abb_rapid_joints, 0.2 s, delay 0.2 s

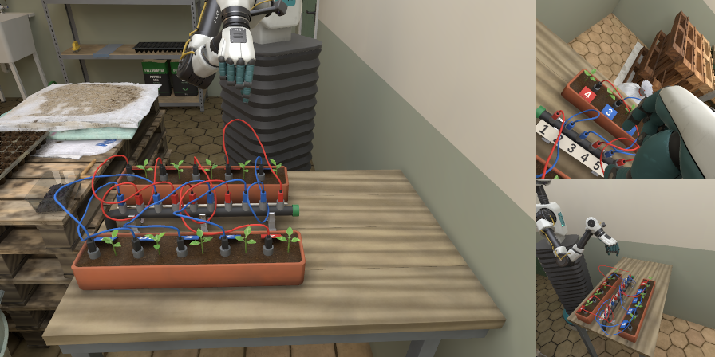R joints 23 35 118 18 -106 33, 465 -408 316, 0 -3 -100, 89 -46 1, 28, tips 15 17 125, 15 76 125, 7 43 75, -10 41 66, -21 39 60. Torso joints 439. Base. Camera 1141 -810 586, -69 48 -53, 56 83 1
MoveAbsJ [22.6,35.2,118.2,17.5,-105.8,33.5], vmax, fine, tool0;
g_MoveTo 27.8;
Set_thumb [15.2,17.2,124.6];
Set_index [15.1,76.5,125.3];
Set_middle [6.5,43.5,74.6];
Set_ring [-10.0,40.5,66.1];
Set_little [-21.4,38.9,59.6];
Set_torso [439.1];
Set_base [0.0,0.0,0.0];

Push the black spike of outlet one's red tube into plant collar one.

MoveAbsJ [36.8,9.3,104.6,-11.8,-108.3,15.1], vmax, fine, tool0;
g_MoveTo 28.3;
Set_thumb [15.1,16.9,124.6];
Set_index [15.1,76.3,125.3];
Set_middle [6.6,43.5,74.7];
Set_ring [-10.2,40.4,65.4];
Set_little [-21.1,39.0,59.9];
Set_base [0.1,0.0,0.0];
